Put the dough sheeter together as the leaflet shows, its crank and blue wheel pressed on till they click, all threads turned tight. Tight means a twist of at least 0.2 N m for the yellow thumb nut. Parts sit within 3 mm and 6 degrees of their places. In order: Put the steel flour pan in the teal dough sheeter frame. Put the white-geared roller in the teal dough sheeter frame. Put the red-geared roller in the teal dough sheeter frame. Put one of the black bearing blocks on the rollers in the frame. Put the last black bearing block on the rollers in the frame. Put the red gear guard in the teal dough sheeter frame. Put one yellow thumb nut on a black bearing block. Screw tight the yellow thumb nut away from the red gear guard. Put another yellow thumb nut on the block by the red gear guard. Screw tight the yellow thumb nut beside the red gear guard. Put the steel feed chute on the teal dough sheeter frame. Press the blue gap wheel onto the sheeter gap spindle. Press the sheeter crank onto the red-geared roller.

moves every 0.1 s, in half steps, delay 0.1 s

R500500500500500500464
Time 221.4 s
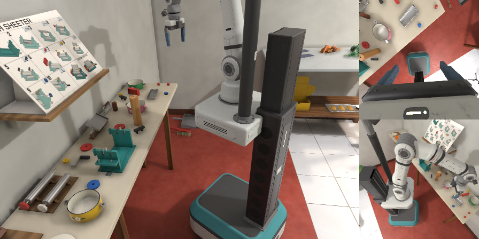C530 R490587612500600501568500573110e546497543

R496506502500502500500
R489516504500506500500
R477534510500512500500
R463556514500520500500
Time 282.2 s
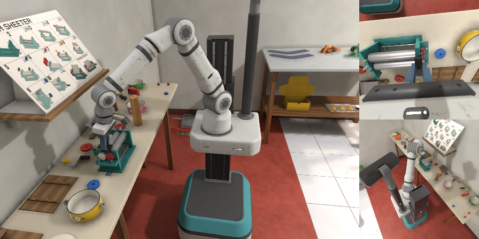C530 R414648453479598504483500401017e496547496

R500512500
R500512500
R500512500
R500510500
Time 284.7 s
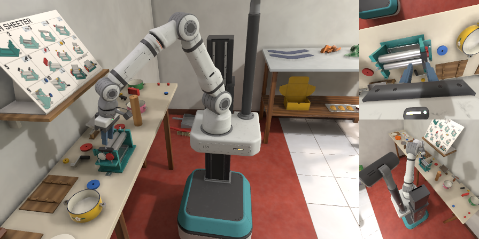C530 R418641461477597503467495406034e503542502

R509490607484562510500
R507498613481566511500
R501504614480566509500
R498506614479566507500
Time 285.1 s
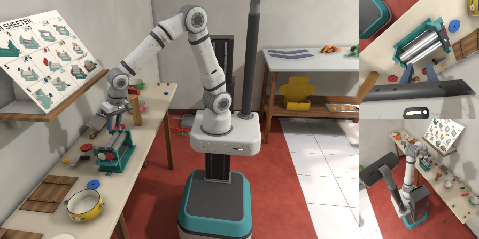C530 R419640483471596502431480431034e512538512

R493506615479564504500
R488508614480564502500
R484510613479564501500
R479510612478564498500
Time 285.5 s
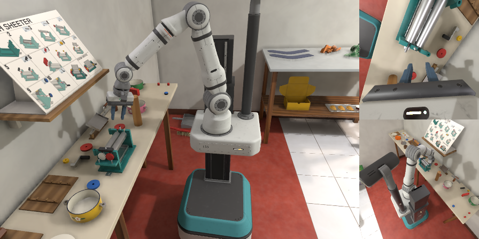C530 R417642506469595500409471471034e514537519

R477512615478562495500
R475512614479562494500
R474514612481562495500
R475514611482564493500
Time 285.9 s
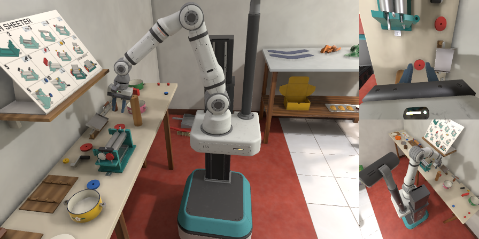C530 R413644527472596498404473511034e510538523

R475516611483564492500
R477516612483566492500
R477518612485566490500
R479518612486566489500
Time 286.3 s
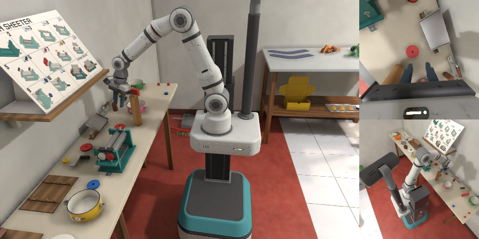C530 R408647549477597498418482555034e501541530

R479520612488564490500
R479520612489566491500
R479520612490566490500
R478520611492566488500
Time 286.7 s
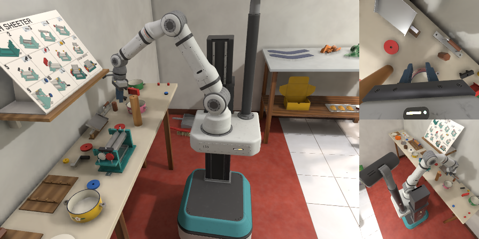C530 R404651572482598498451493587034e491547540

R478520611493566489500
R481520610493568489500
R481520610496568489500
R479520612496566489500
